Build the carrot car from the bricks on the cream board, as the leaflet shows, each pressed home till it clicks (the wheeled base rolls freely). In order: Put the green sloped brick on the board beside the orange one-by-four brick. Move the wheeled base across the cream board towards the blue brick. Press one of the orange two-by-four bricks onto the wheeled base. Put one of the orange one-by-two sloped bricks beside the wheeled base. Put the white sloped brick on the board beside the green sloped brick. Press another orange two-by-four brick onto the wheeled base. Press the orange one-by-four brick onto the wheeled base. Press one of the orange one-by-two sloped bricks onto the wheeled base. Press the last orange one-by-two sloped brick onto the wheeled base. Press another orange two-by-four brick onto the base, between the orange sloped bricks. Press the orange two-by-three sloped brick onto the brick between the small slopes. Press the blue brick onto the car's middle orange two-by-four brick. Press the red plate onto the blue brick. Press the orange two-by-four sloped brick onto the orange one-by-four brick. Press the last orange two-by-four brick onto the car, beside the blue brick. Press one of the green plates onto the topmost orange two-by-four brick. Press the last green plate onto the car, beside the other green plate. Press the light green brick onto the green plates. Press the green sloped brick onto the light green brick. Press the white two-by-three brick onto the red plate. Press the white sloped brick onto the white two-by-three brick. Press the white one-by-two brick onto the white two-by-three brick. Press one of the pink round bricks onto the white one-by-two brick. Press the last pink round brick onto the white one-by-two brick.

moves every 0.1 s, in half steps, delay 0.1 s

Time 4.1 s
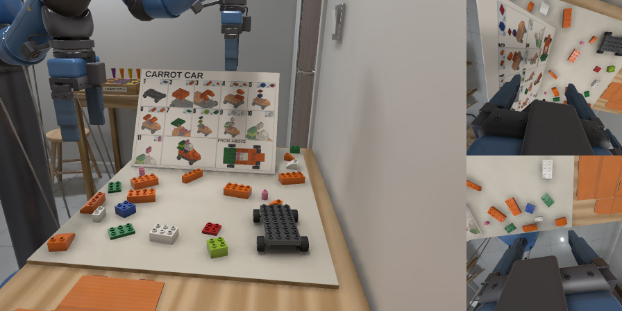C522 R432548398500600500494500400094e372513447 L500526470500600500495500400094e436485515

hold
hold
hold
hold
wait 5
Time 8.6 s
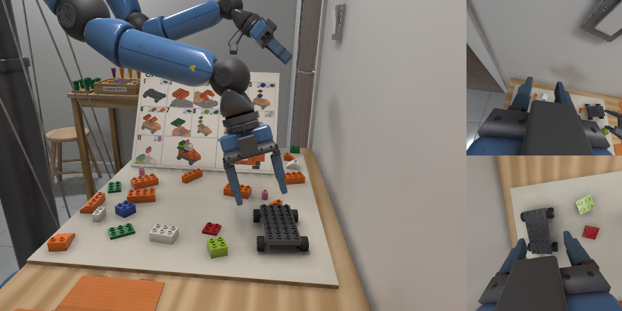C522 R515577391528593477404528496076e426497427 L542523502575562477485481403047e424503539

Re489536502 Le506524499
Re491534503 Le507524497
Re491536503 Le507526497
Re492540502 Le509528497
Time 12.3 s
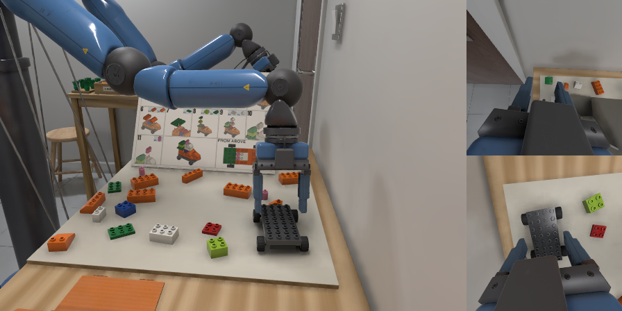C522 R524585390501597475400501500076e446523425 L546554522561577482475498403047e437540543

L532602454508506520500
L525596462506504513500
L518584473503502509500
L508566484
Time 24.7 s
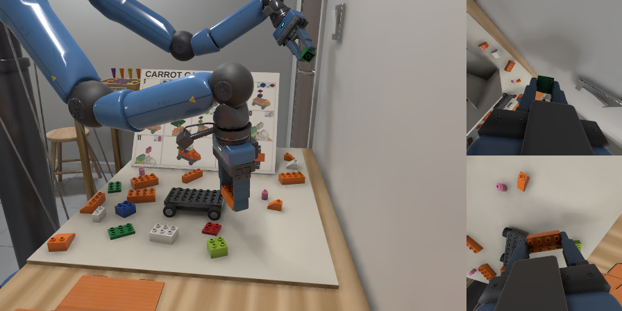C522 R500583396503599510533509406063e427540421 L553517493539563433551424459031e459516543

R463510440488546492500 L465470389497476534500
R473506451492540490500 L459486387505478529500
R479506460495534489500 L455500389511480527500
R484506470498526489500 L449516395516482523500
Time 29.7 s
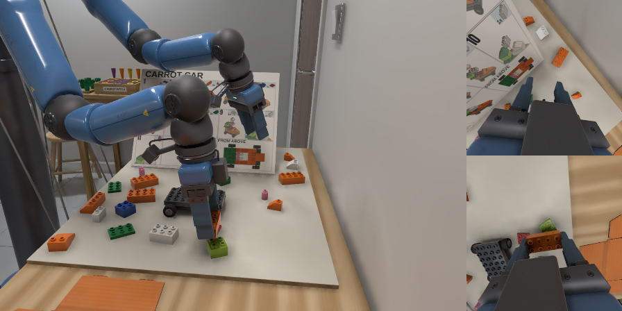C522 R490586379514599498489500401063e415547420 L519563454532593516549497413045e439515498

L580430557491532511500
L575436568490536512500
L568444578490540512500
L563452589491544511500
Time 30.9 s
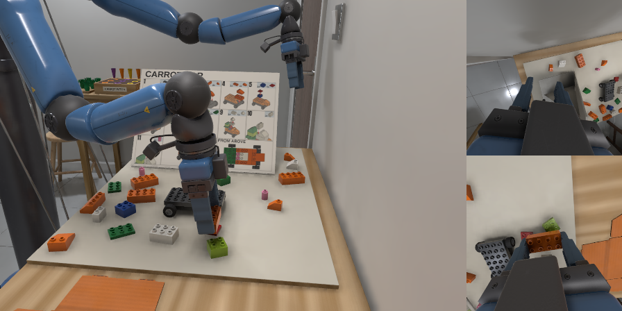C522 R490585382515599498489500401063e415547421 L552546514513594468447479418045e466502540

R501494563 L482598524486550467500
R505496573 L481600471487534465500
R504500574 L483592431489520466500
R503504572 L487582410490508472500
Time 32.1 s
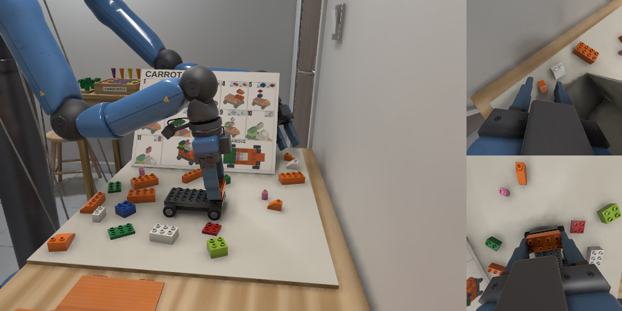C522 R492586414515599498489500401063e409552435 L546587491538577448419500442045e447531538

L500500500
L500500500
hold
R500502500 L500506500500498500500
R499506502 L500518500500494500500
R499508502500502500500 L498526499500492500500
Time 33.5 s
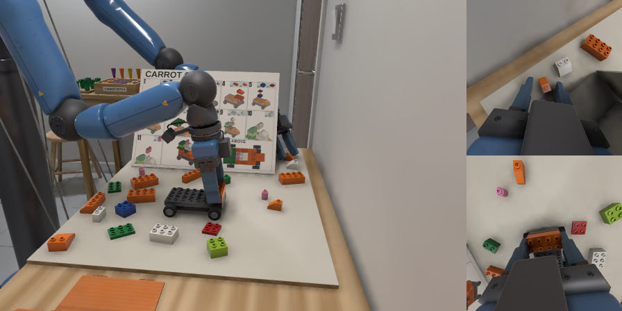C522 R492588414516599498488500401063e409552435 L546595491540577449421500438045e447530537

R497526501 L502502497500500500500
R497528501
hold
L503502499
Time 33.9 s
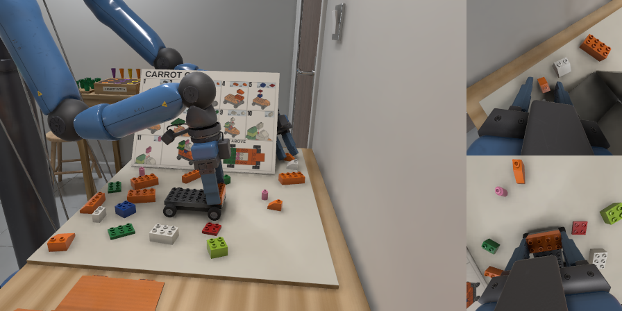C522 R492589414516599498488500401063e408552435 L546595491540576449421500438045e447530537

hold
hold
hold
hold
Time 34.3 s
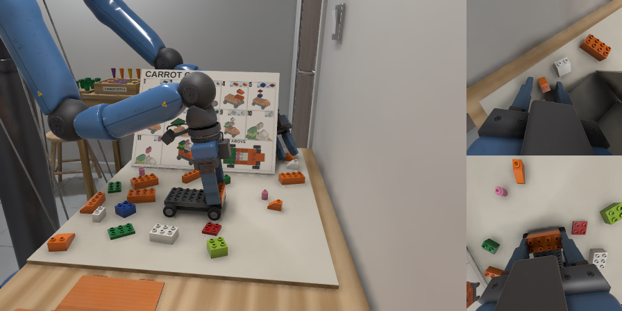C522 R492589414516599498488500401063e408552435 L546595491540576449421500438045e447530537

L505504496
hold
hold
hold
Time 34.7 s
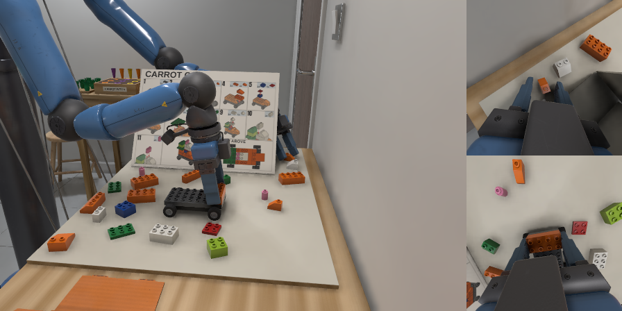C522 R492589414516599498488500401063e408552435 L546595491540576449421500438045e448529537

hold
R497512501
R497502501501500503510 L503502499500500500460
R500500500501500503507 L503502499500500500460
L502500501500500500460
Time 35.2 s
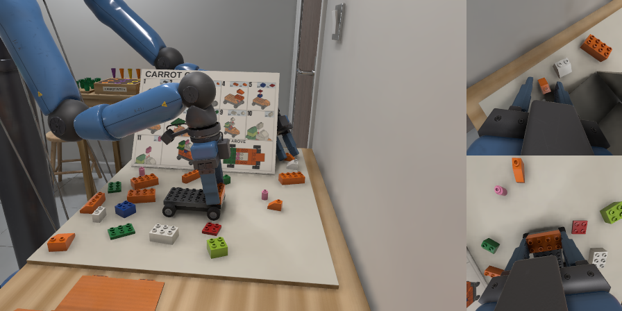C522 R492589414516599498488500401063e408553435 L546596491540576449421500438045e448529537

L500500500500500500460
hold
L498500499
hold
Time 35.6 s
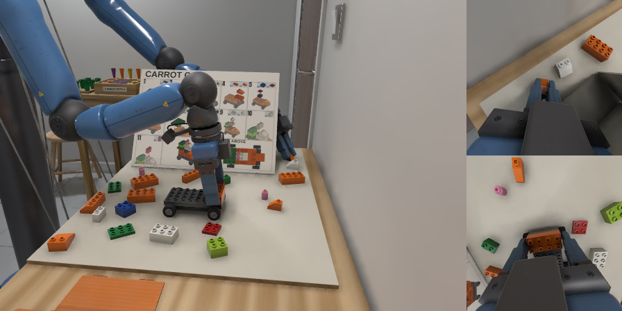C522 R492589414515599498488500401070e409552435 L547596491540576449421500438015e448529537

hold
hold
hold
L497500501
L496498502
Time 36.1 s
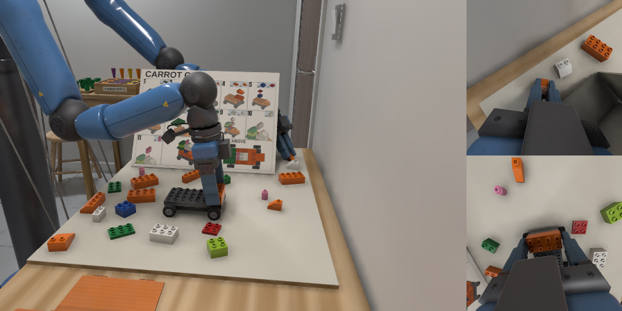C522 R492589414515599498488500401070e409552435 L547596491540576449421500438015e448529537

hold
hold
hold
R500486500 L500476507496492507500
R501470498 L500454519488484514500
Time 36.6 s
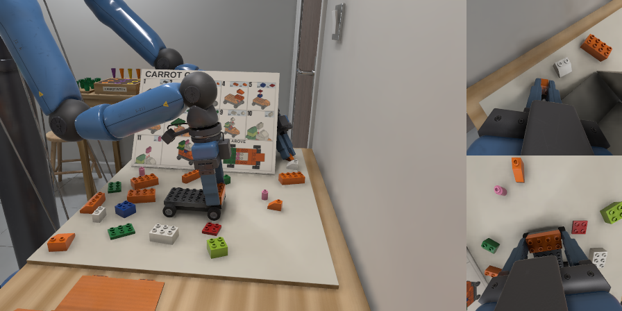C522 R492589414515599498488500401070e409552435 L546596491540576449421500438015e447530537

R502460494501500496500 L502436533482472524500
R503460485499502490500 L504428545475460534500
R507466464499502480500 L504416555470450542500
R510476444499502473500 L505408558468446548500
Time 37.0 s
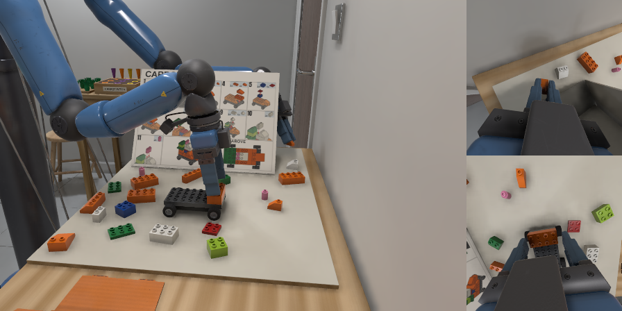C522 R492582412518598498488500401070e410552434 L547583498537577447438479425015e446532541

R510482430496500469500 L506400557470444550500
R509484425496496469500 L506396557473444552500
R503488423497490476500 L506390549477448550500
R495492425494482487500 L506386542482452546500
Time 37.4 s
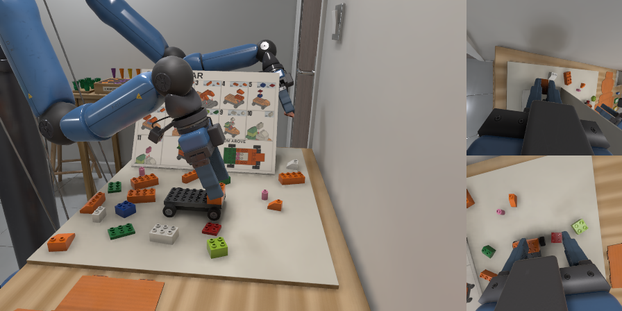C522 R494577398539592497489501401070e404553431 L548562511532577445487446417015e450528547

R485502428493476507500 L506384528490458541500
R477512432495474526500 L504382512499468535500
R475522436499482535500 L500386481513486520500
R479530438500496536500 L496396455524504507500
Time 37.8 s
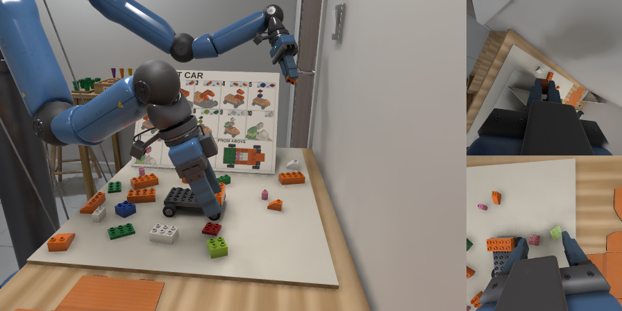C522 R492577383536593500505498400070e408551423 L549536517525581447530442424015e459516550

R487532443500510529500 L491416427532524495500
R492528450501520517500 L486438409537542484500
R499526458500522507500 L480462396540554479500
R502522468501520503500 L476482391543560478500
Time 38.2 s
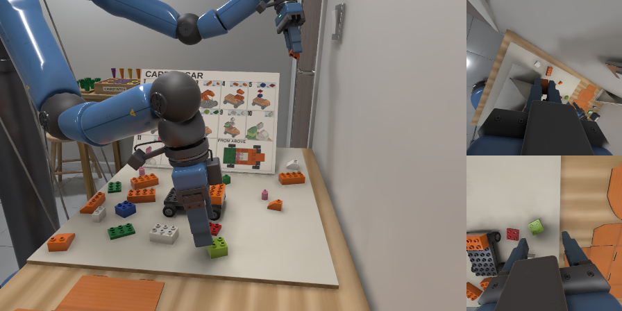C522 R488584370516599500501500400070e416545415 L547518503520591464515460409015e465502537

R503520478499516502500 L474498387542560480500
R501516484498510499500 L471510388541558481500
R500510493 L466520391538554482500
R498502499500502500500 L463530396537550484500
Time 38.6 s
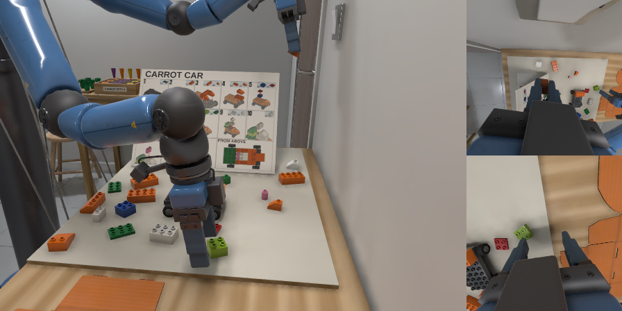C522 R489589364515599498489500401070e417543413 L541516478523596485469492405015e462495516

L459540402533542486500
L456548404529532485500
L451558410524522485500
L448564418520512484500
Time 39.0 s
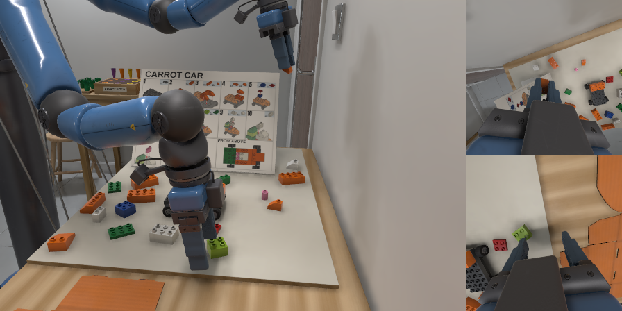C522 R489589364515599498488500401070e417543413 L533525456531595501441520422015e453494500

L445574428513500484500
L442578438505488482500
L439586450494474480500
L437590461487464477500
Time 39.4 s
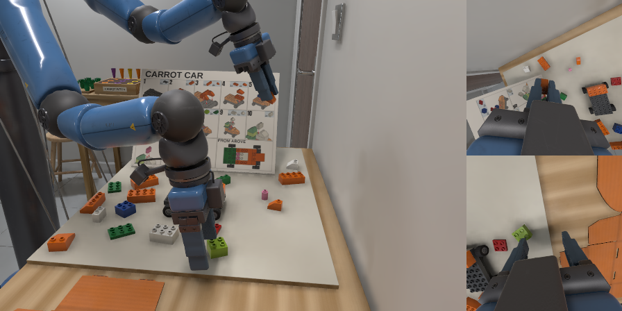C522 R489589364515599498488500401070e417543413 L521541440543590511444536426015e441502490

L438596474476456475500
L440598482467452474500
L444600494463450476500
L450598500459450478500
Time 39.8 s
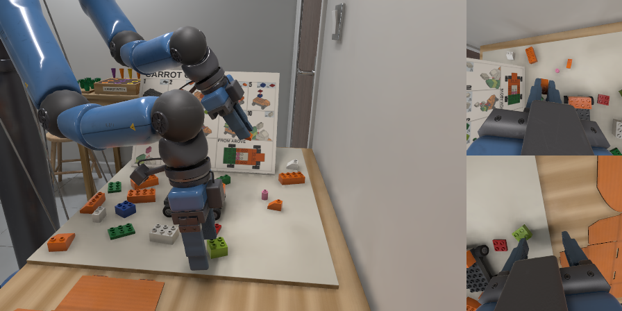C522 R489589364515599498488500401070e417543413 L507562433555582512477529407015e427518490

L459592504463458483500
L471580505473468487500
L483566503481480492500
L492548502489490495500
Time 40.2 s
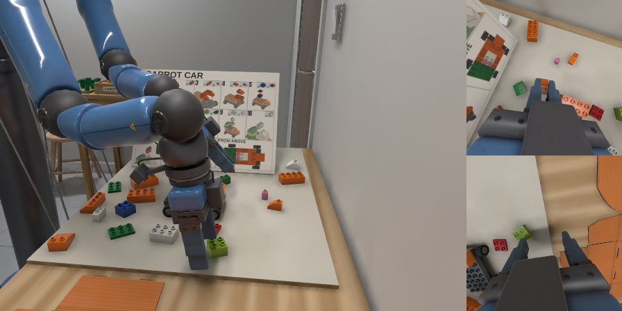C522 R489589364515599498488500401070e417543413 L498582434563577510510505401015e418529495

L496526502496496499500
hold
L500498500
hold
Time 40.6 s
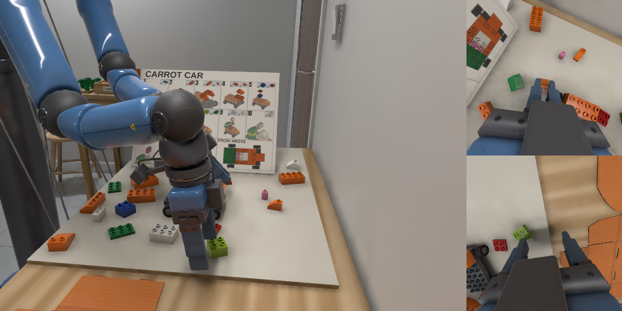C522 R489589364515599498488500401070e417543413 L497589434564577509515500401015e418530495

hold
L500500500
L502502504500506500500
L505504511500516500500
L506508513500516500500
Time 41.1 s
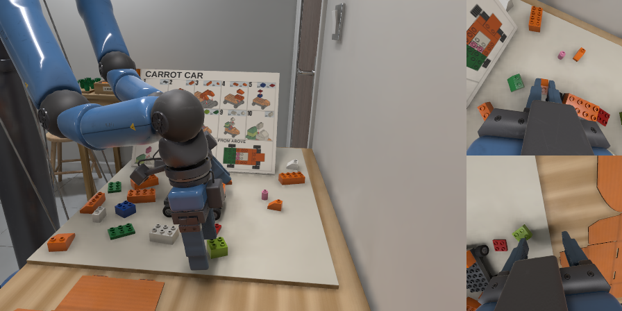C522 R489589364515599498488500401070e417543413 L497589434564577508513500401015e418531496

L502512508498508499500
L499518502
L498524499
L498522499
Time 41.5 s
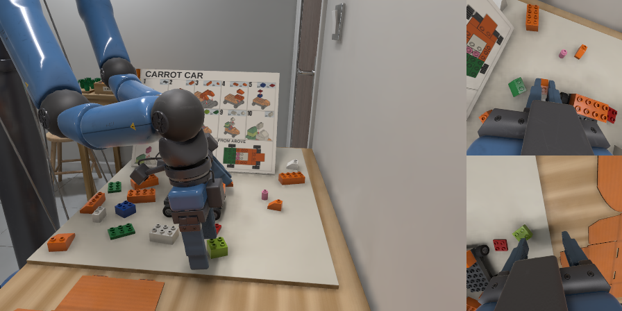C522 R489589364515599498488500401070e417543413 L498592436564577503506499400015e416535500

L500516500
L500510500
hold
L500500500
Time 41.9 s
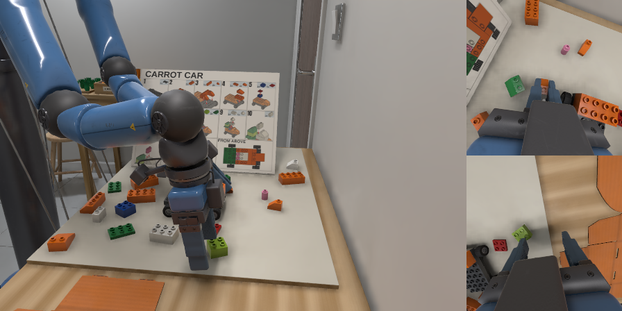C522 R489589364515599498488500401070e417543413 L498596436564576503506500400015e417534499

hold
hold
L500500500500500500514
hold
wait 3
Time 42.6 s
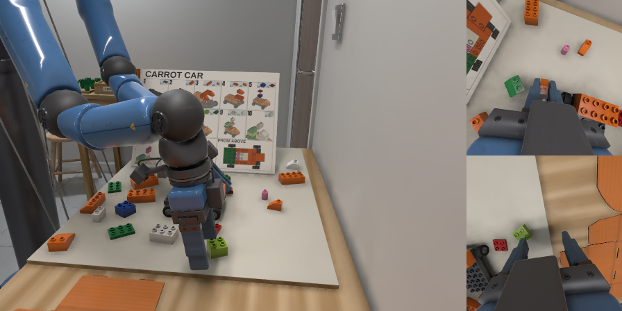C522 R489589364515599498488500401070e417543413 L498596436564576503506499400026e417534499

hold
R501492503 L499484502
R500478507 L499460502
R498470518 L513440494498500499500
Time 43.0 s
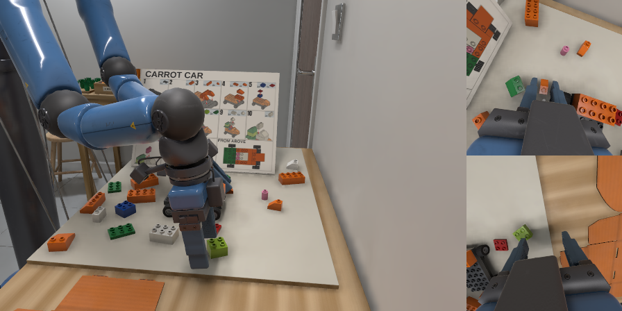C522 R489588365515599498488500401070e417543413 L498593436564577503506499400029e417534499

R495468530 L539430485495496497500
R493474543 L560438496494488501500
R495482552 L572458526503476514500
R494490553 L557478555511470524522
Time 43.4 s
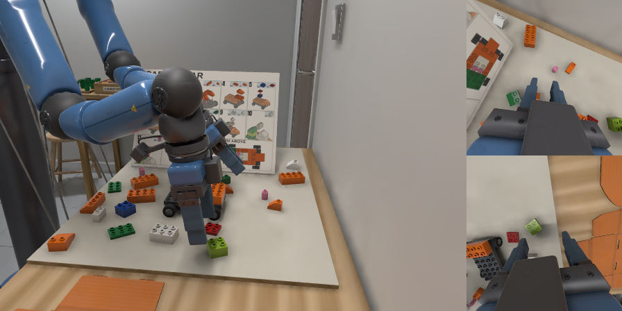C522 R488582371515599498488500401070e416545416 L505581434564576504510497401029e421530497

R494494549 L527490575517474528500
R494498539 L507500577518482524500
R495498530 L506500559513488516500
R497498519 L505502537508492510500
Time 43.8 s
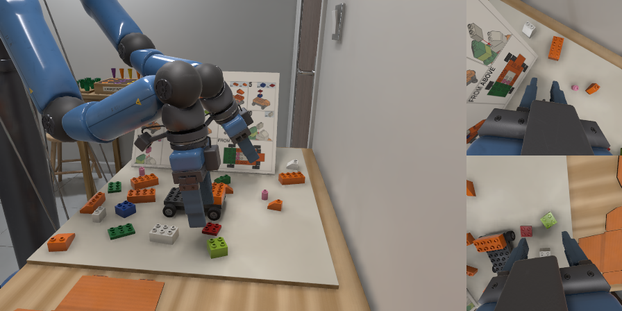C522 R487581382515599498488500401070e413548421 L514579450546585525528512405037e433517494

R499498509 L503500514
R499500502
hold
hold
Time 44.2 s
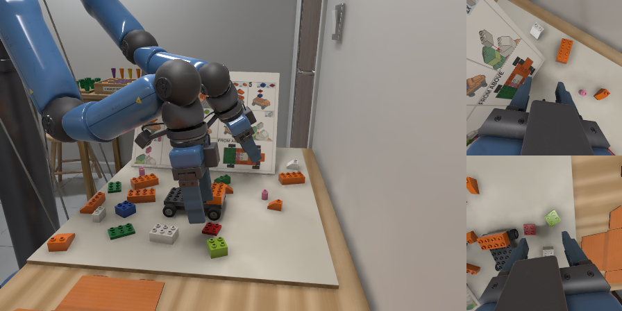C522 R486581383515599498488500401070e412549423 L514579453542586528530515406051e435515495

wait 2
R501500503
R501500506 L502500504 B500498500
R503498509 L503500509 B499495500
R504498512 L503500514 B498493500
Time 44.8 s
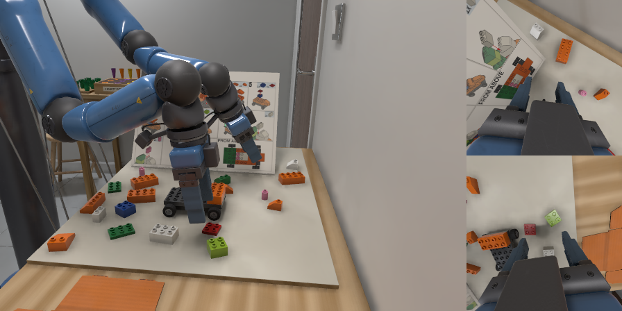C522 R486581384515599498488500401070e412549423 L514579453543586528530515406051e435516495

R505500515 L503500517 B498491500
R504500519 L504498519 B498490500
R506500523 L505500525 B497488500
R507500526 L508500527 B497487500
